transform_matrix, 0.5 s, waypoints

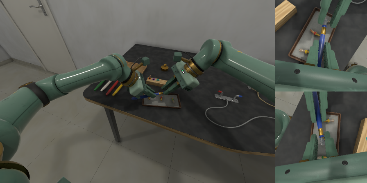R 592 86 86, -23 54 -81, 78 60 17, 17. L 561 135 68, 41 -57 -71, -82 -57 -2, 13. Camera 226 38 414, 64 32 -70, 45 -89 0
right matrix: -0.577 0.783 -0.233 0.592 0.596 0.598 0.535 0.086 0.559 0.170 -0.812 0.086; gripper: 0.017
left matrix: 0.395 -0.822 0.410 0.561 -0.590 -0.569 -0.573 0.135 0.704 -0.016 -0.710 0.068; gripper: 0.013

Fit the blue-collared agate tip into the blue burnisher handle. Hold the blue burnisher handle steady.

right matrix: -0.518 0.803 -0.295 0.601 0.636 0.592 0.496 0.034 0.573 0.069 -0.817 0.130; gripper: 0.055
left matrix: 0.515 -0.718 0.468 0.569 -0.528 -0.696 -0.487 0.157 0.676 0.004 -0.737 0.064; gripper: 0.000
